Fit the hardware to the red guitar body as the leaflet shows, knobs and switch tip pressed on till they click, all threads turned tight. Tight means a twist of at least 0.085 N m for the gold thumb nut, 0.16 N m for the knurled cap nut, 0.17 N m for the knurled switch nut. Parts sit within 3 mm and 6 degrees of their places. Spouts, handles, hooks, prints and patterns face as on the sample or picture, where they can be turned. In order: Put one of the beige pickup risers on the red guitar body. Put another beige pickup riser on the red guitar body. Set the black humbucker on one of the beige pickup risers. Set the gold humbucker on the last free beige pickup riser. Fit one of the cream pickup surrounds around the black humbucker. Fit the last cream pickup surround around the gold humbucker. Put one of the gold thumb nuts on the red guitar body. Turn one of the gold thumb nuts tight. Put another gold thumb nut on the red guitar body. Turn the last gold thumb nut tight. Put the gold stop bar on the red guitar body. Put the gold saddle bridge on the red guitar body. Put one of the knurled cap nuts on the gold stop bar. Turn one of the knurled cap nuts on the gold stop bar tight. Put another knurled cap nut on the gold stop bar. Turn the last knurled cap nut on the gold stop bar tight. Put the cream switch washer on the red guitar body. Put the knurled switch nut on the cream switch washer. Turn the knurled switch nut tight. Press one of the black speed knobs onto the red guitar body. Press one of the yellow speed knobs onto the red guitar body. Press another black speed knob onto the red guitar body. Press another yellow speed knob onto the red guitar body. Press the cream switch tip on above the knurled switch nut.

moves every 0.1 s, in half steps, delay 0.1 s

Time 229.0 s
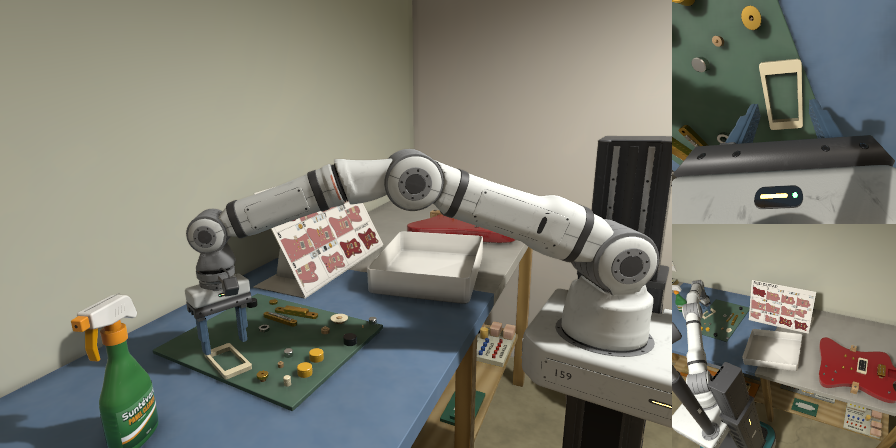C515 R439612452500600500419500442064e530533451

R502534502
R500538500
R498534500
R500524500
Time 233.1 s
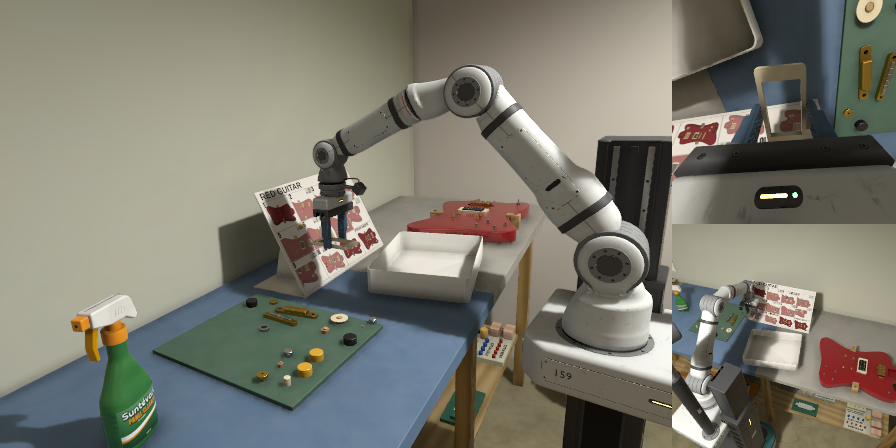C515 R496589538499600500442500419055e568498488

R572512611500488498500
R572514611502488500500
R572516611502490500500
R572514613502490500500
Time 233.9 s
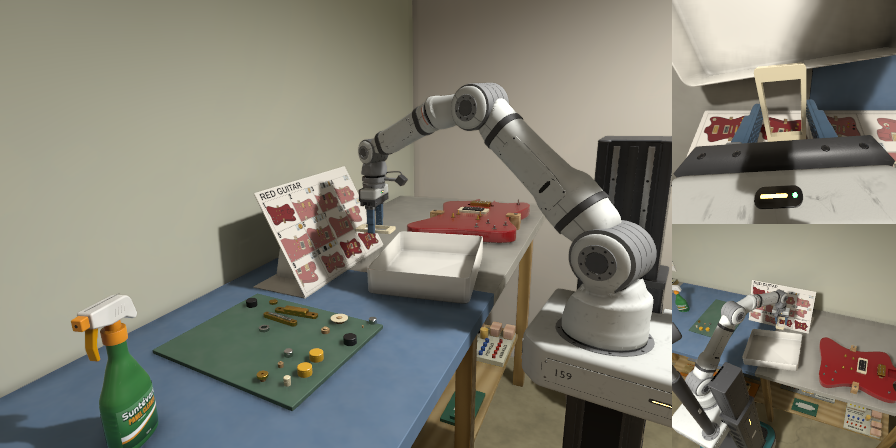C515 R526595583500600499456499410055e578507511

R536508558
R518504531500498500500
R507502510
hold
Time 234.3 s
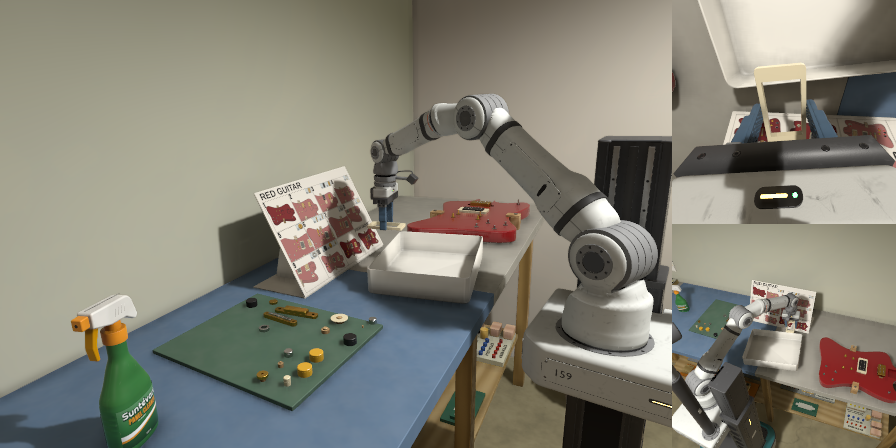C515 R535597596499600500460500408055e581512519

hold
hold
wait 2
R498498498
hold
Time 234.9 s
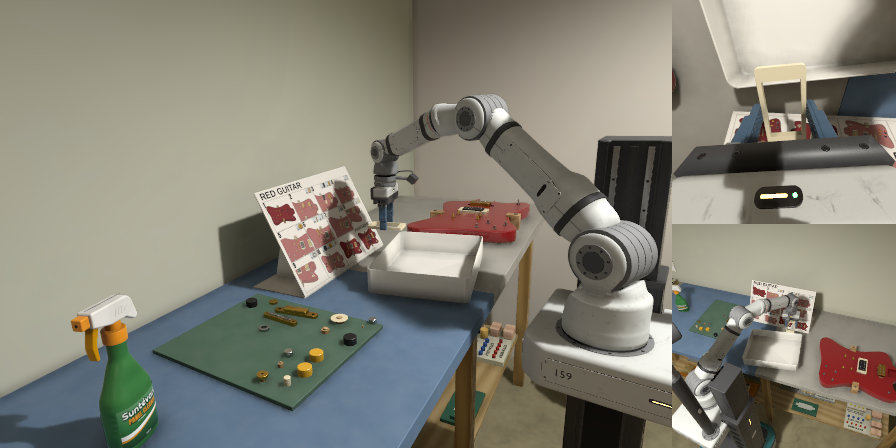C515 R534597596500600500460500408055e581512519

hold
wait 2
B498500500
B494500499
B488500498
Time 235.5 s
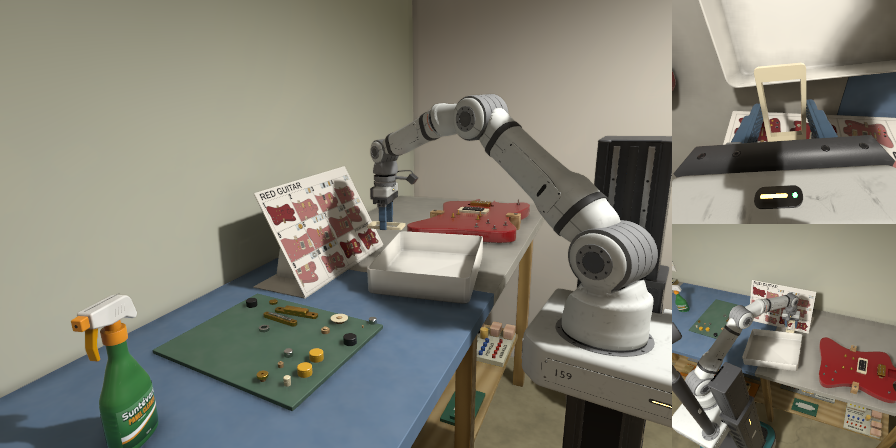C515 R534597595500600500460500408055e581512519

B483500496
B479500495
B475500493
B470500490
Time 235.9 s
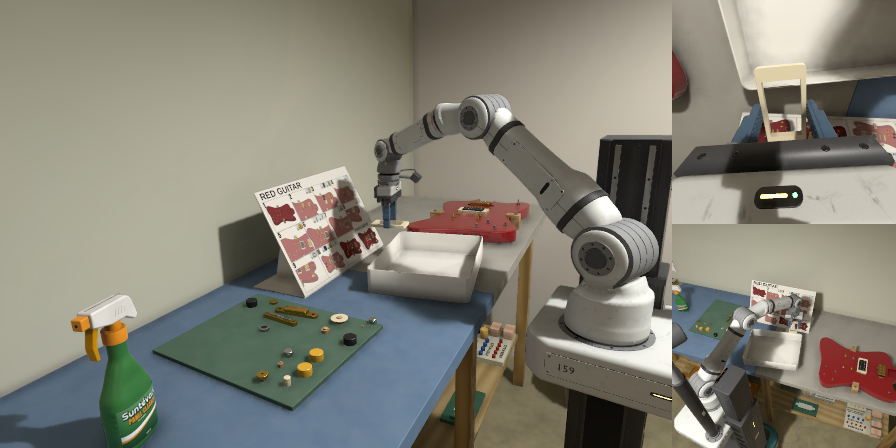C515 R538597600500600500460500408055e585512524

B466501488
B462501487
B459501487
B455502487
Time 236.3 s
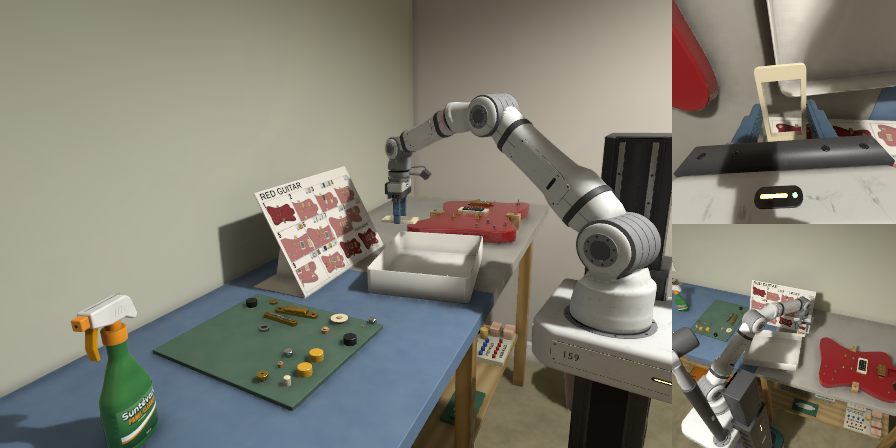C515 R549597612500600500459500409055e594512535

B452502486
B450503487
B449503488
R500500500 B447503490
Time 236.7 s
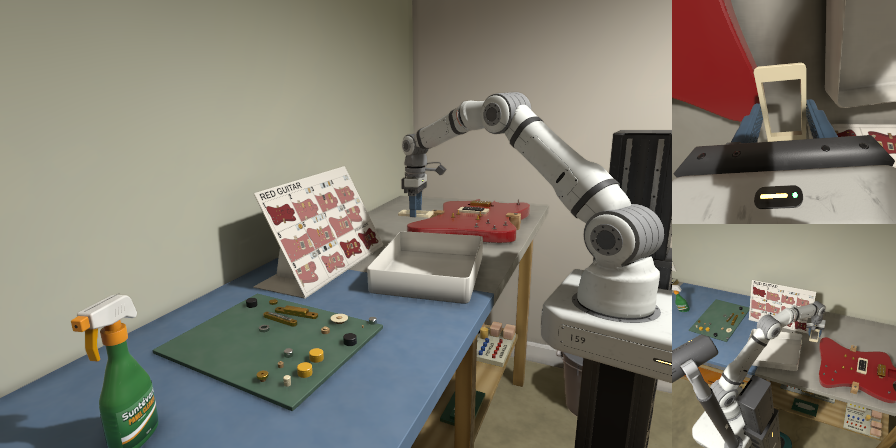C515 R565597630500600500456500410055e608512552

B445503492
B445503493
B445503494
B445504496
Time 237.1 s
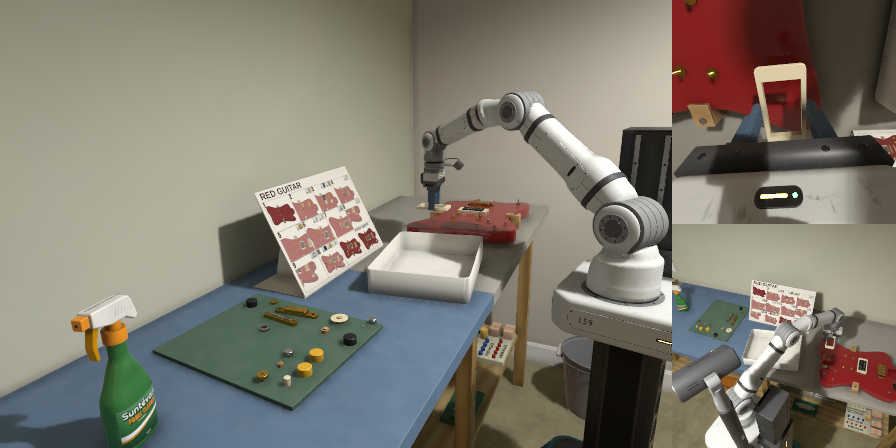C515 R585597650500600500453500412055e625512570

B445504498
B447504499
B448504500
B450504501
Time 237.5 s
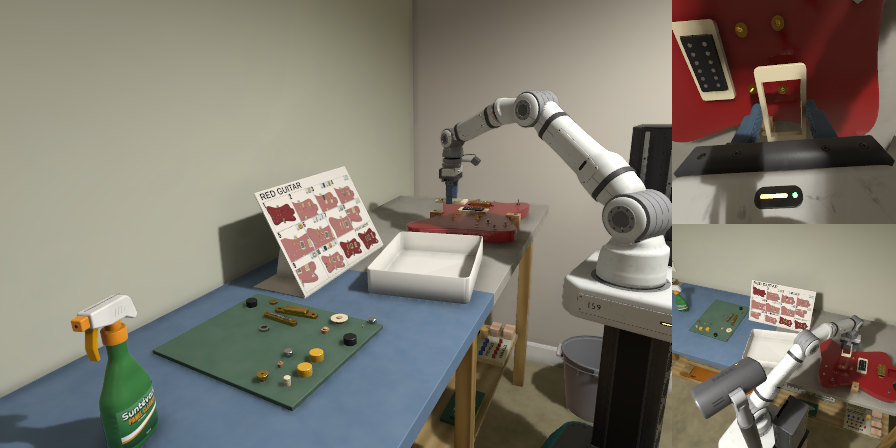C515 R605597670499600500449500414055e642512588

B452504502
B455504502
B458504503
B462504505
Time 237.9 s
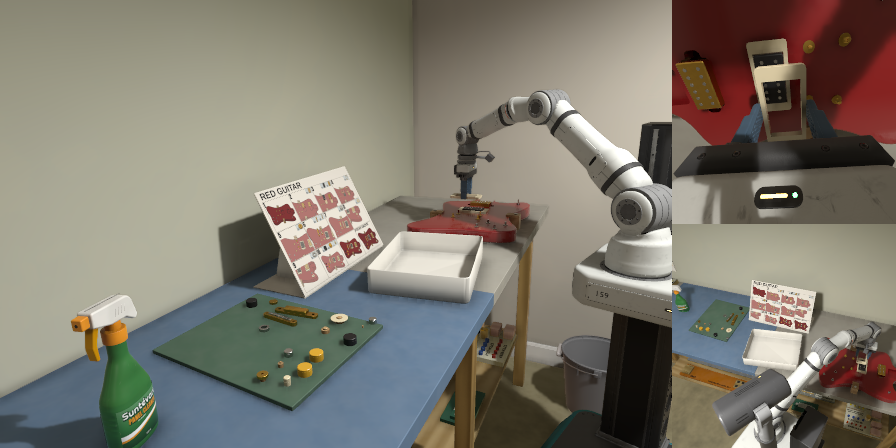C515 R622597686499600500447500415055e657512603

B466504506
B470504507
B474505507
B479505508
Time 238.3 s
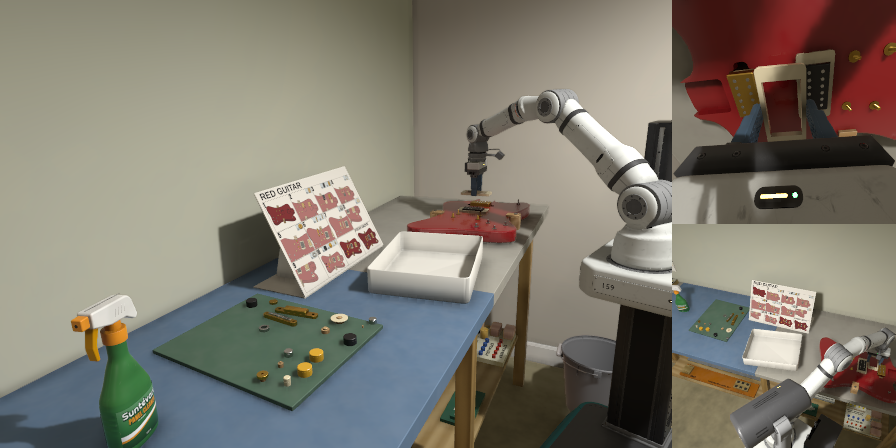C515 R635597697499600500446499416055e668512613

B483505508
B488505508
B493505508
hold
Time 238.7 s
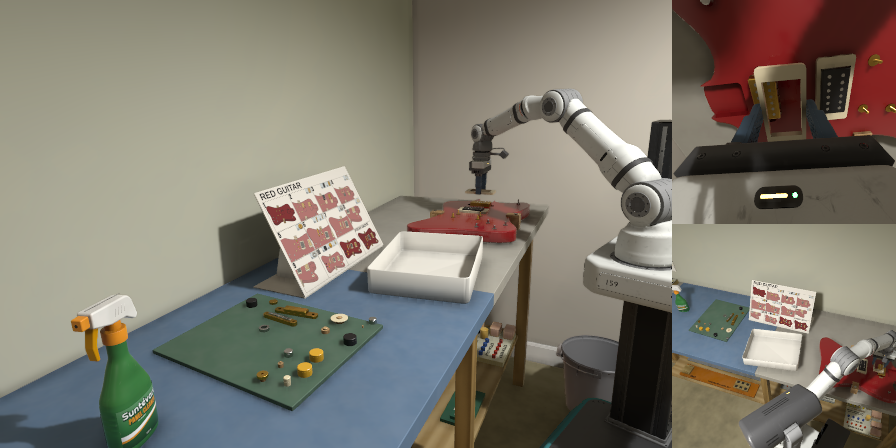C515 R640597701500600500446500416055e673512618

hold
hold
hold
R500502502 B500500500
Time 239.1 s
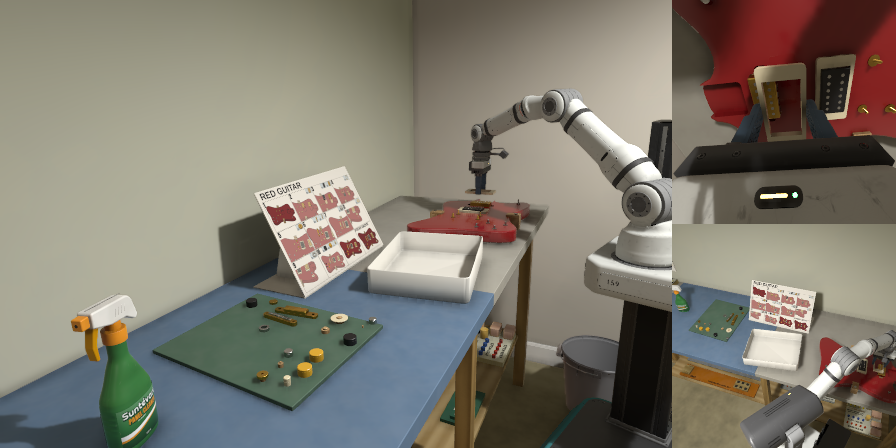C515 R639597701500600500446500416055e673512618

R505510516
R510520529500498500500
R515530537
R514532533500498500500
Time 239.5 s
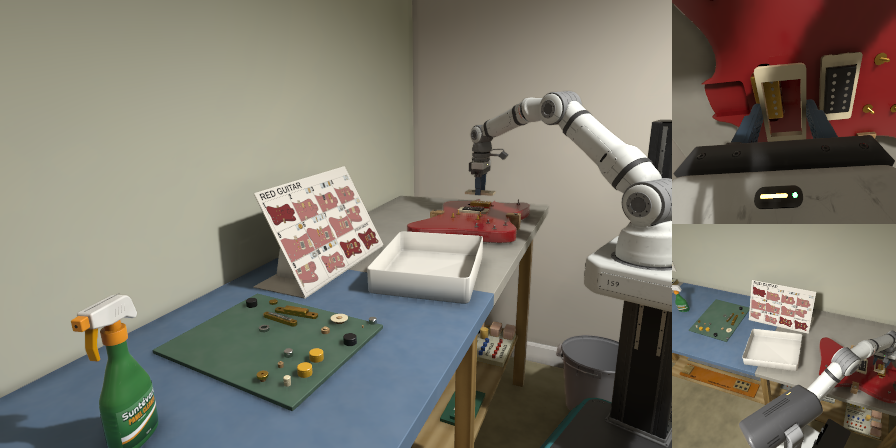C515 R640599704500600500447500415055e673515620

R507520520502498498500
R503508508
hold
hold
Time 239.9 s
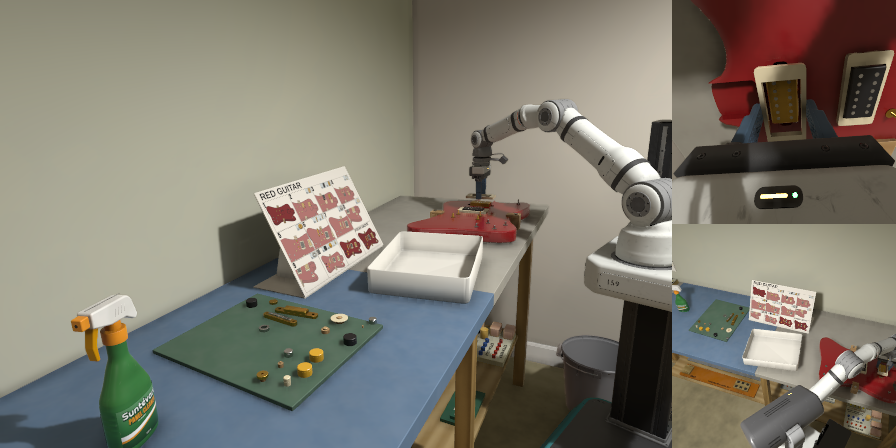C515 R642603708500600500448500415055e673520624

hold
hold
R502498500
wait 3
R500510500
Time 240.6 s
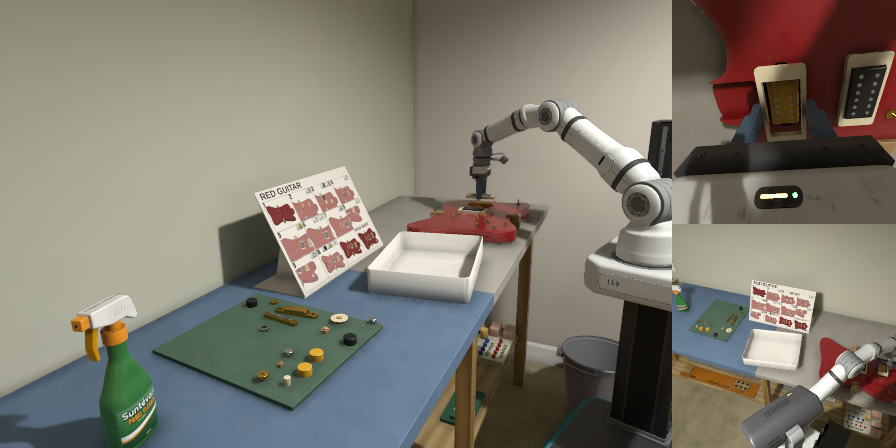C515 R643603708500600500448501415055e674520624

R500522500
R500528500
R500526500
R500516500
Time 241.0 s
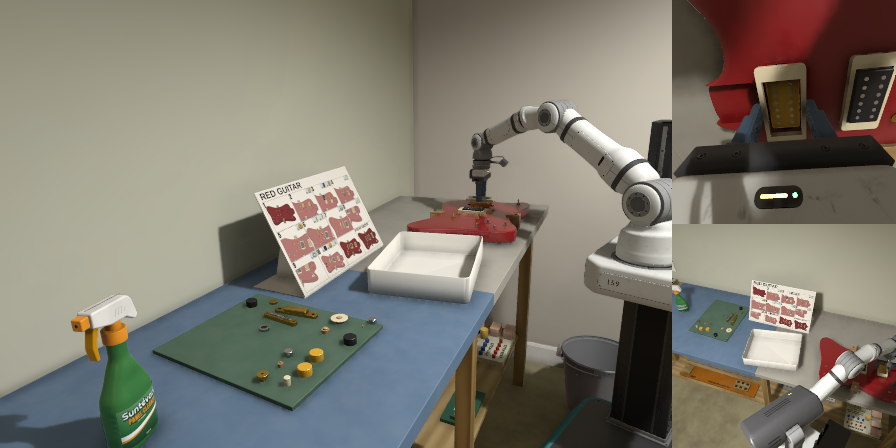C515 R643606709500600500448501415055e673521624

hold
hold
hold
R500510500
R500518500
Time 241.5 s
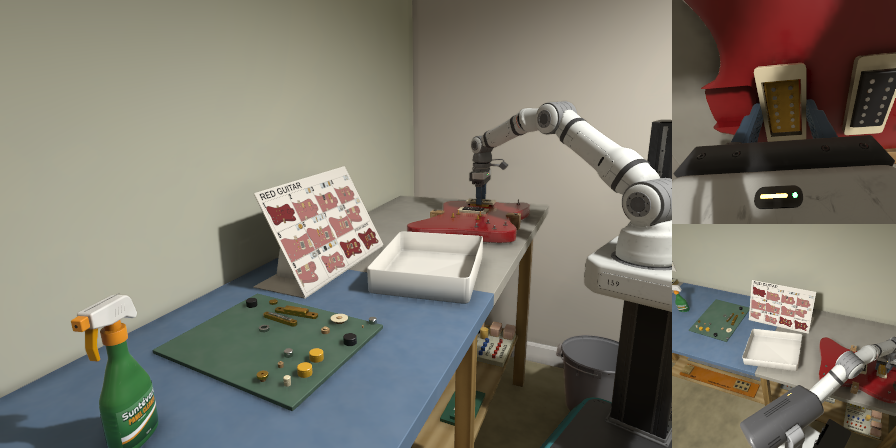C515 R643609709500600500448501415055e673522625

R500516500
R500504500500500500510
R500500498500500500506
hold
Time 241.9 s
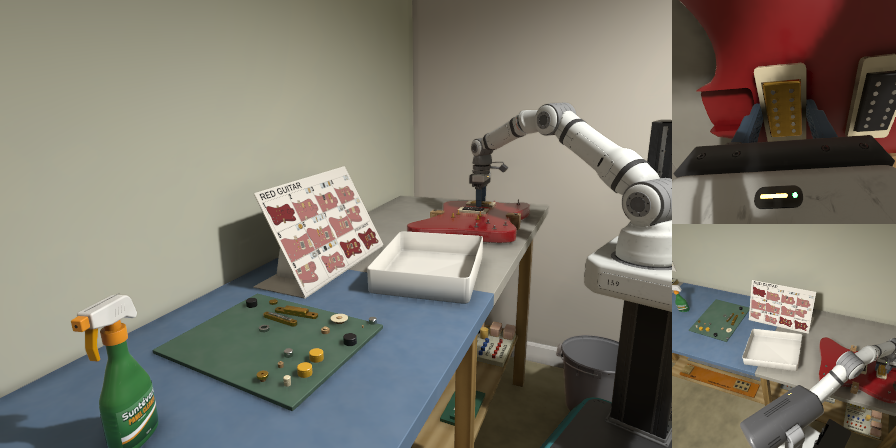C515 R643611709500600500448500415055e673523625

R500500500
hold
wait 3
R500480500
R498460496
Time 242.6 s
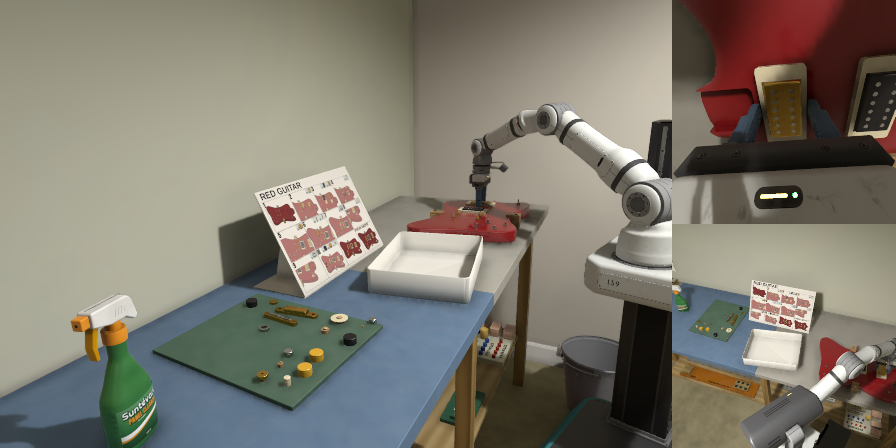C515 R643611709500600500448500415061e673523625

R484440475
R466438448
R448444420500502500500
R437456398
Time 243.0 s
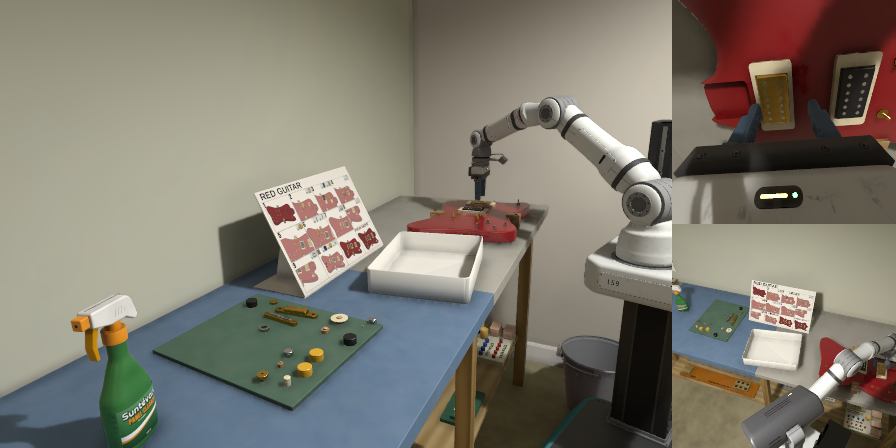C515 R639601704500600500448500415061e672516620

R430466389498504500500
R426472387498504500469
R426478387
R428482385500502500500
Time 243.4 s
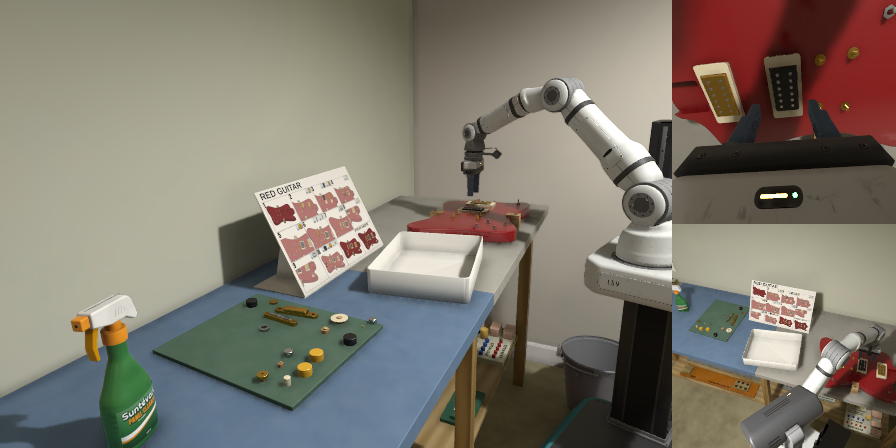C515 R625594683500600500446500416061e668503606

R428484385
R428484385498502500500
R426486387498502500500
R426488385498504500500
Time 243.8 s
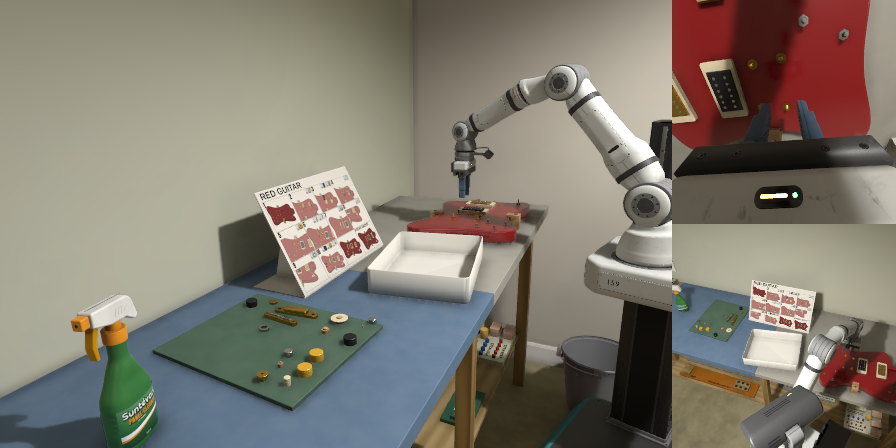C515 R610590659500600501445501417030e664495592

R426490385
R426492385
R426496387500502500500
R428500385
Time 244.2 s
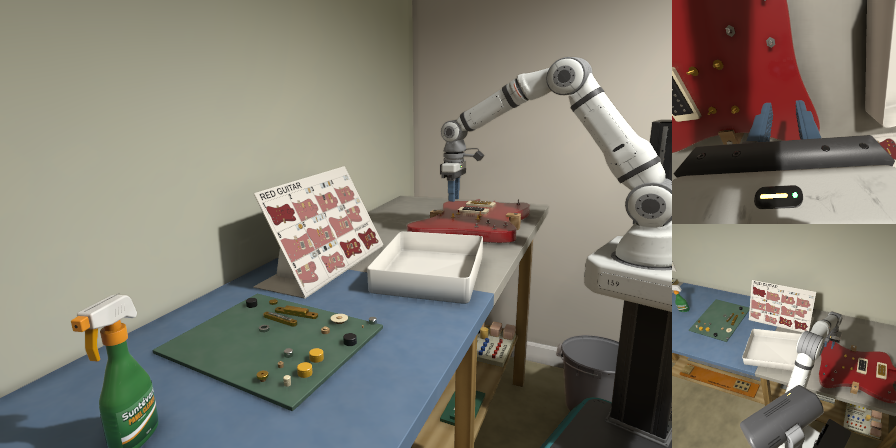C515 R595588636501600500443500418030e660491581

R428502385500504502500
R426504385
R426508387498502500500
R426512387498502500500
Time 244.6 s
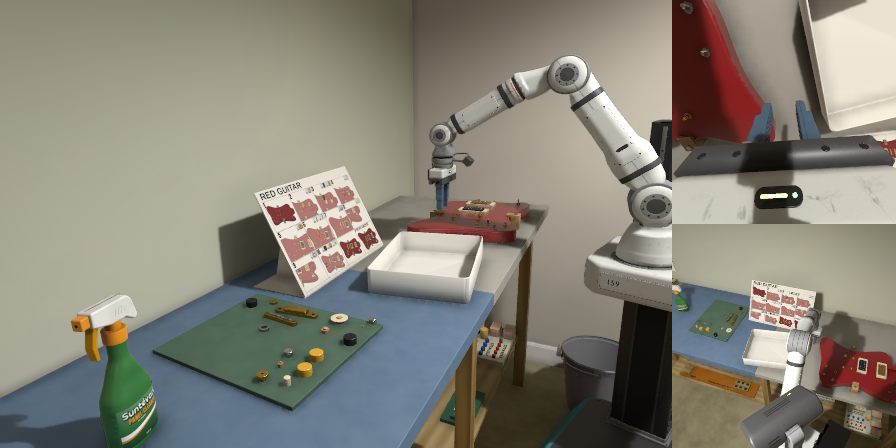C515 R580588613500600501441501419030e654491571

R426514387
R428512385498502502500
R426512385498504500500
R426514387
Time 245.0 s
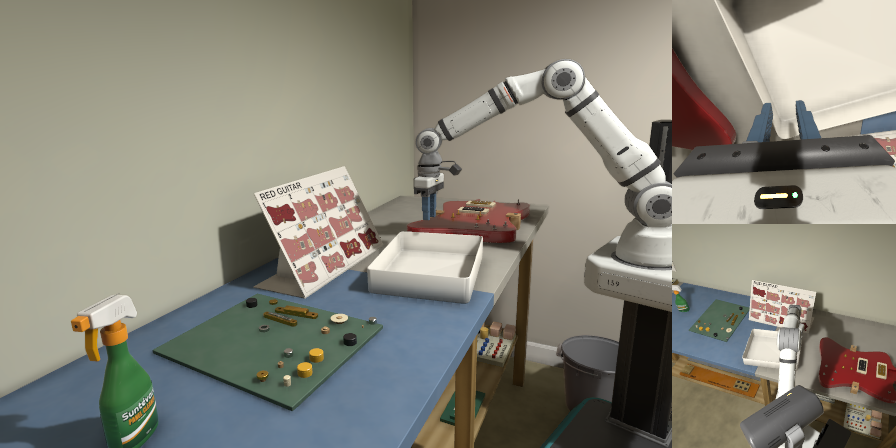C515 R564591589500600500440500420030e645494563

R426516387500502500500
R428516387500502502500
R432516391
R437514400498502502500
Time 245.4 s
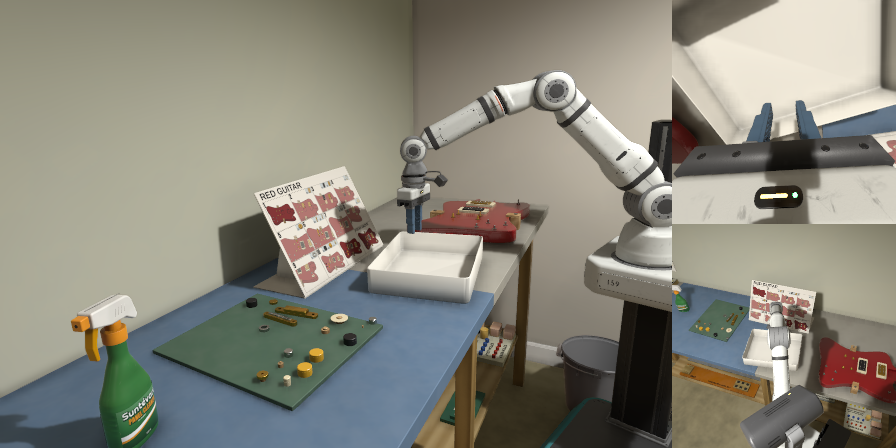C515 R549594566501600500439501421030e635501554

R448510422498502500500
R462508443
R480504469
hold
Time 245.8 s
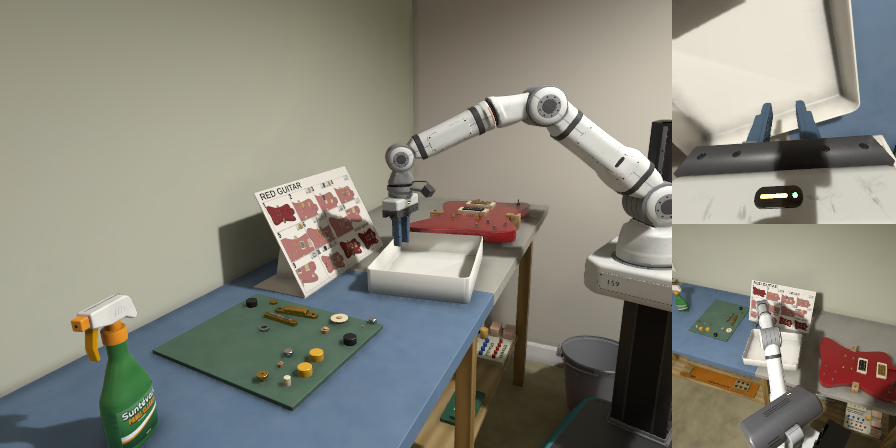C515 R538596549501600500438500422030e627510546

hold
hold
R500500500
B503500500
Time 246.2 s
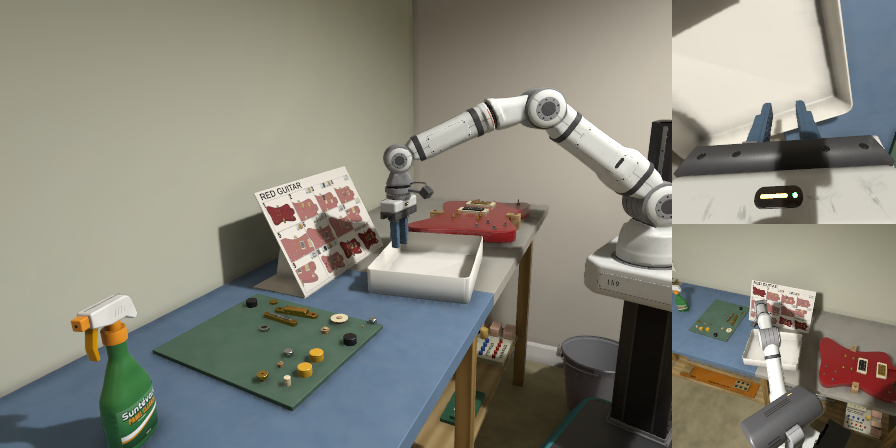C515 R537596548500600500438500422030e626510546

B507500501
B513500502
B519500504
B524500506
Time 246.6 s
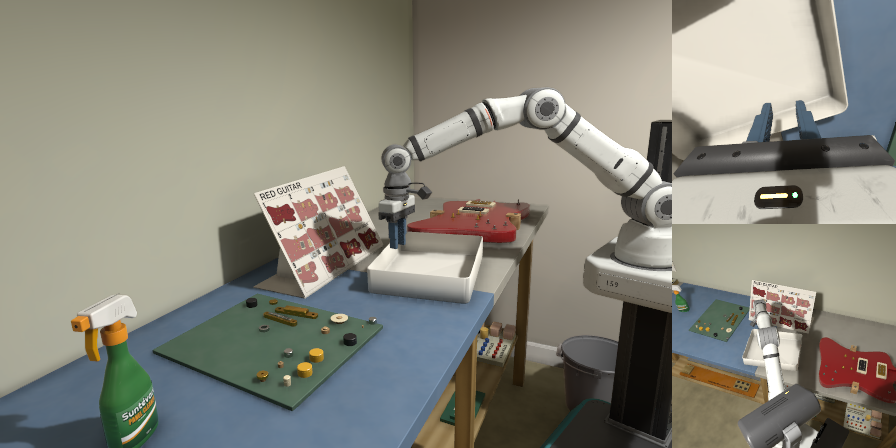C515 R535596546500600500438500422030e624510544

B529500509
B534501512
B539501514
B543501514
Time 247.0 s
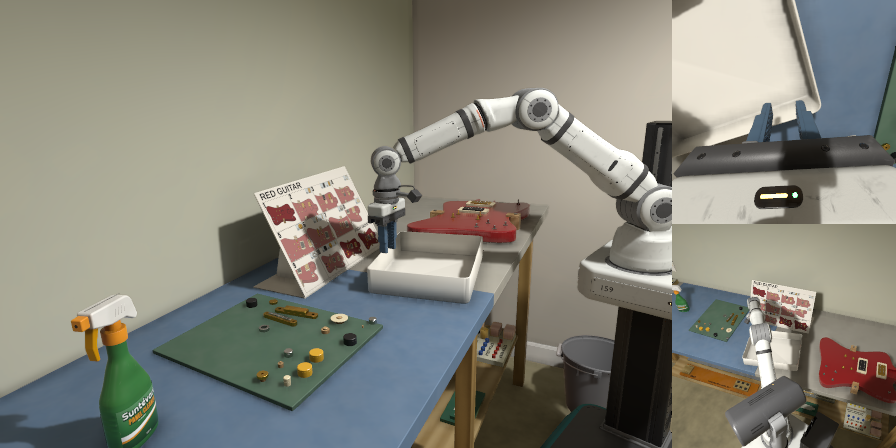C515 R527596537500600500438500421030e616510535

B546501513
B549502513
B551502513
B553502512
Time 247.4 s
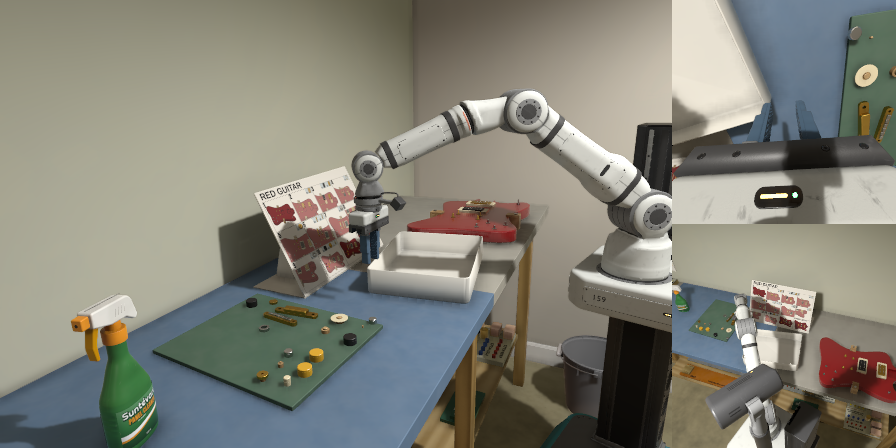C515 R514596519500600500441500419030e603510520

B554502511
B555503510
B554503508
B553503506
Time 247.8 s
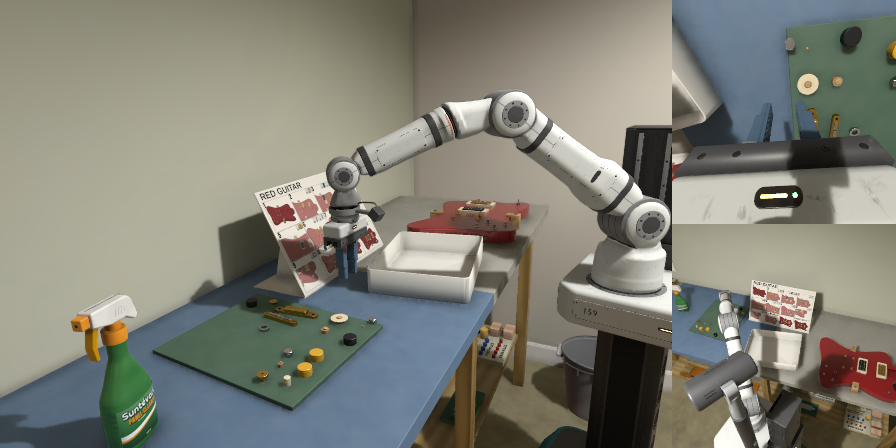C515 R499596496500600500444500417030e588510501

B552503504
B551503503
B548503502
B545503501
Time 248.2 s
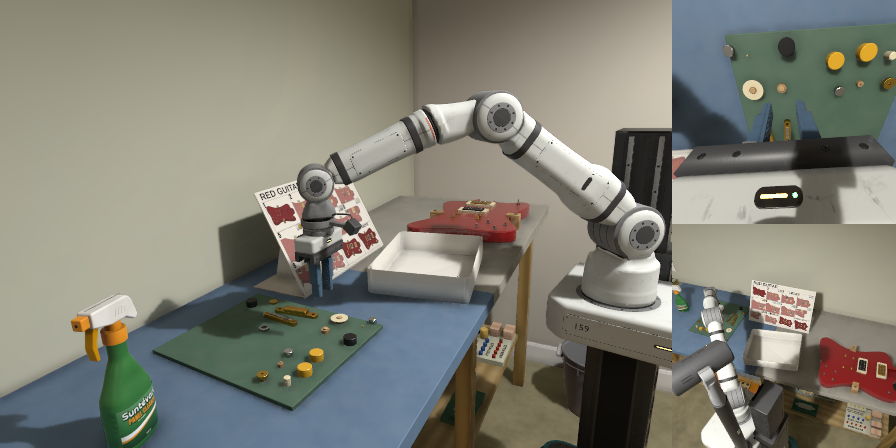C515 R485597474500600500447500415030e574510482

B541504500
B537504499
B532504497
B527504494
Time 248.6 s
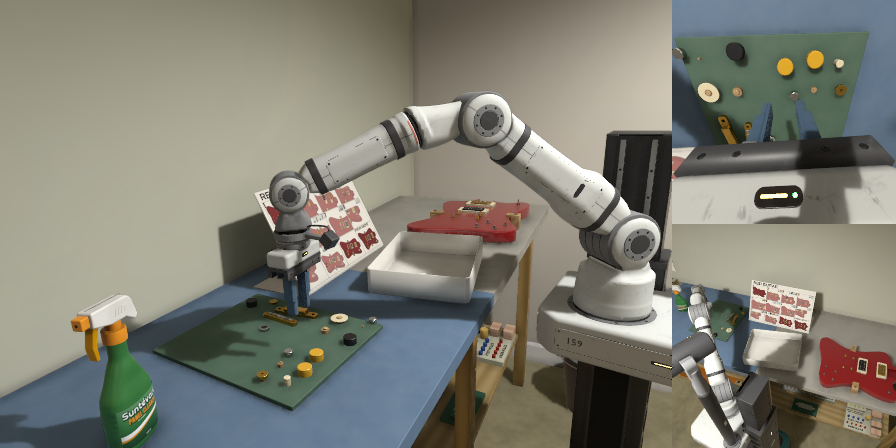C515 R475597455500600500450500414030e563510466

B522505493
B516505493
B510505493
B505505493
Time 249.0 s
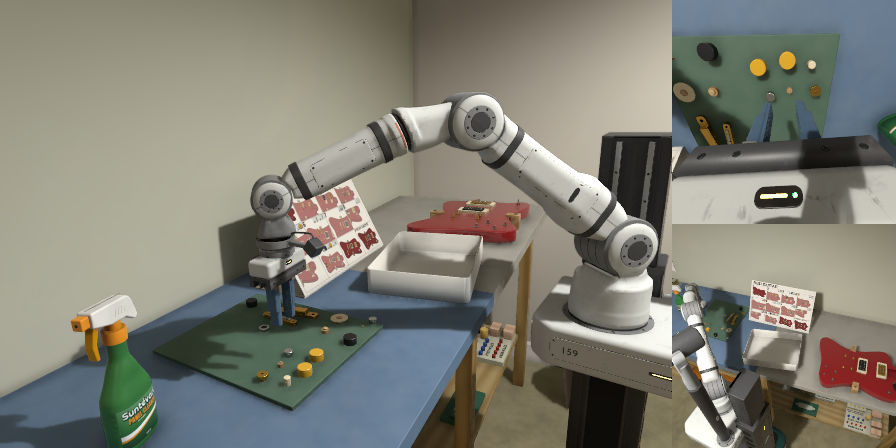C515 R469597447500600500450500413030e557510458

hold
hold
hold
hold
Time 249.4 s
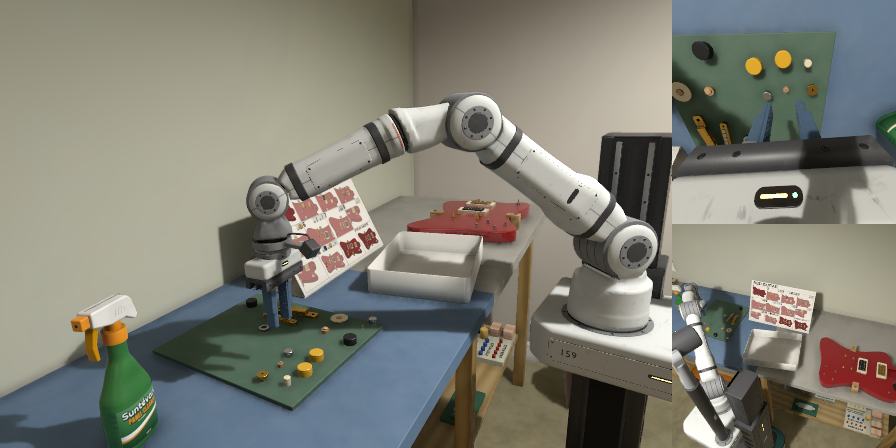C515 R468597446500600500450500414030e556510458

hold
R491512489 B500500500
R480526473500502500500
R467546456
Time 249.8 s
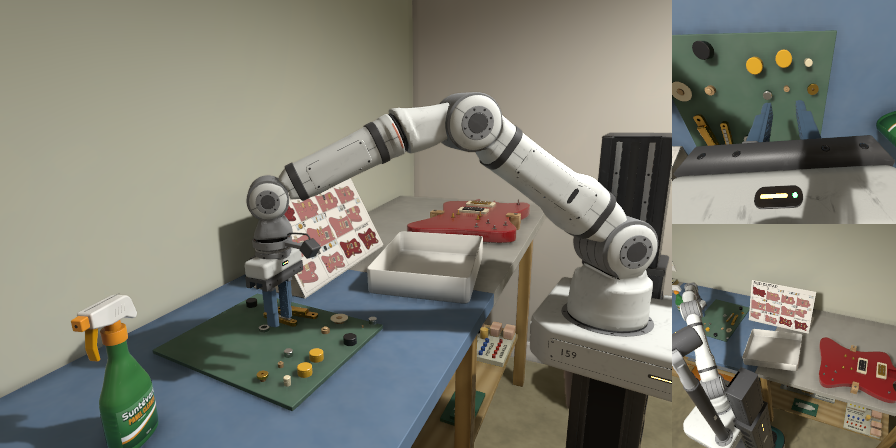C515 R467597446500600500450500414030e556511457

R460554451500502500500
R467552460500502502500
R478544474500502502500
R489524489
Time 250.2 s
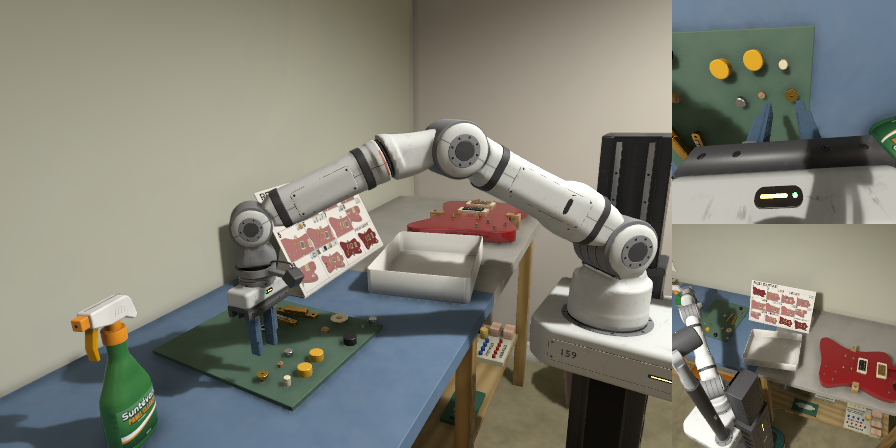C515 R460607437501600500448500414030e548522452

hold
R500500500
hold
R500502500
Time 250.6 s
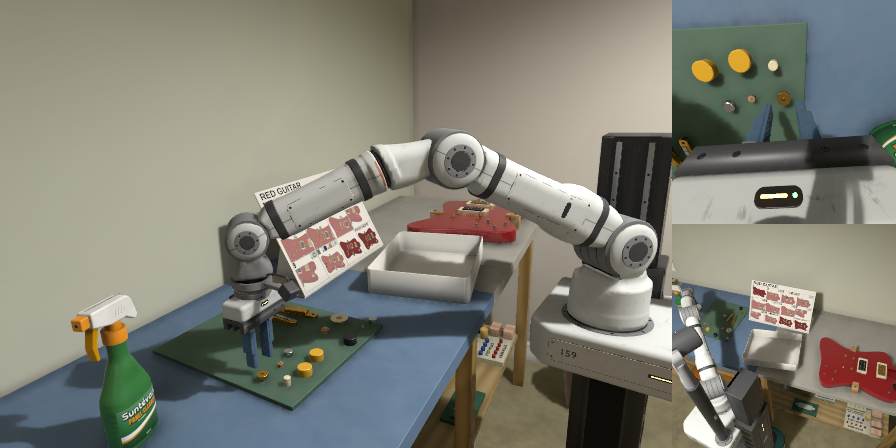C515 R459610436500600500448500415030e547525452

R500516500
R500532500
R500540500
R500536500
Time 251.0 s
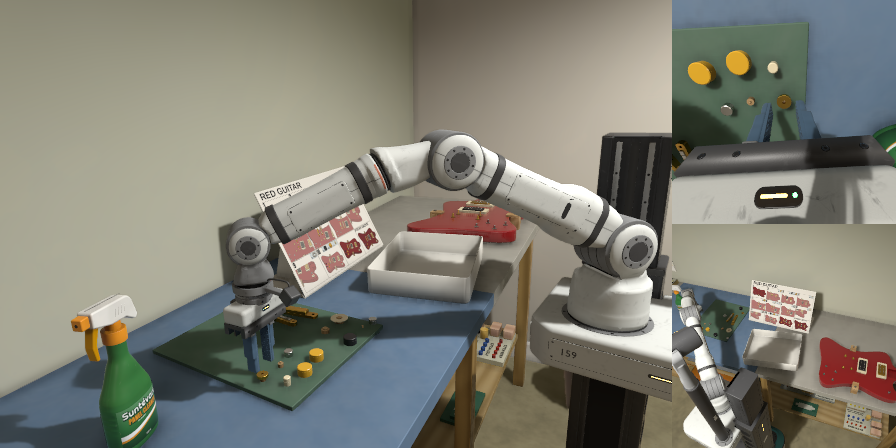C515 R459614436500600500448500415030e546526451

R502522500
hold
hold
hold
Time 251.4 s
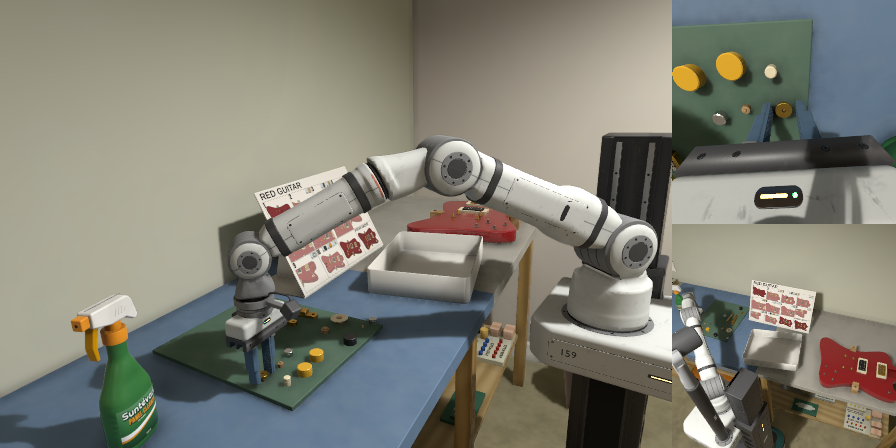C515 R459619436500600500448500415030e545528451

R500500500500500500485
hold
hold
hold
hold
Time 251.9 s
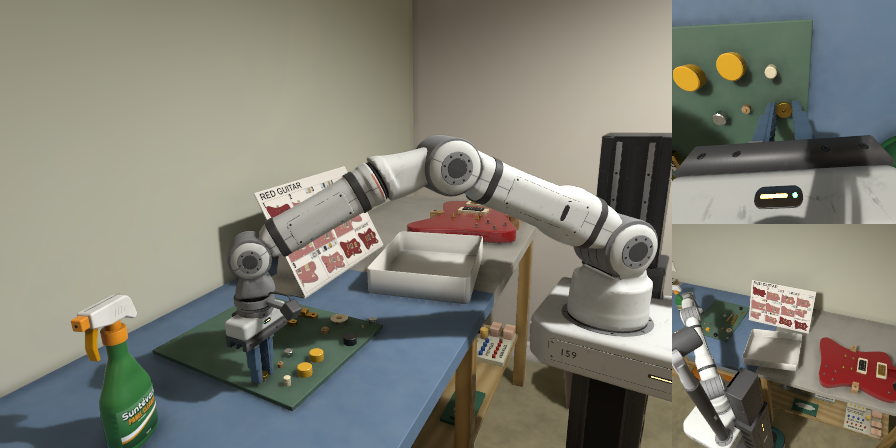C515 R459619436500600500448500415020e545528451

R500498500500500500494
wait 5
R500500500
hold
hold
R502480502500498500500
R504460506500494500500
R516442529500484500500
R530440558500472500500
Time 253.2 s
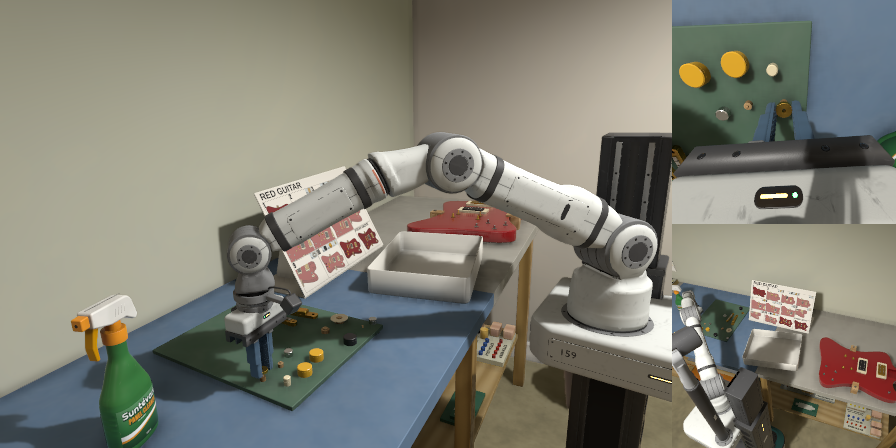C515 R459615436500600500449500414020e546526451

R544440587500464500500
R554446604500458500500
R558454612500456498500
R558460614502456498500
